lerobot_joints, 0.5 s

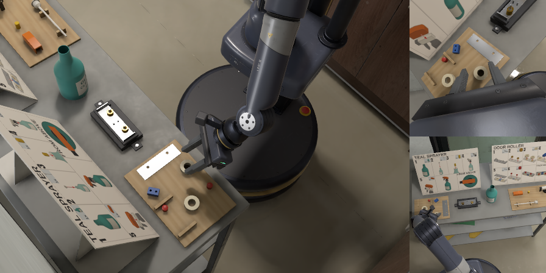R joints -23 41 99 -61 41 117, 535 62 840, 44 -44 -78, -71 -70 0, 50. Torso joints 444. Camera 985 327 1917, -43 -22 -88, -59 81 8
{"j1.pos": -23.1, "j2.pos": 41.3, "j3.pos": 99.1, "j4.pos": -61.4, "j5.pos": 41.5, "j6.pos": 116.9, "grip.pos": 45, "t1.pos": 444.1}

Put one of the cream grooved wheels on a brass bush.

{"j1.pos": -23.0, "j2.pos": 44.5, "j3.pos": 99.1, "j4.pos": -64.8, "j5.pos": 39.9, "j6.pos": 121.3, "grip.pos": 45, "t1.pos": 444.1}
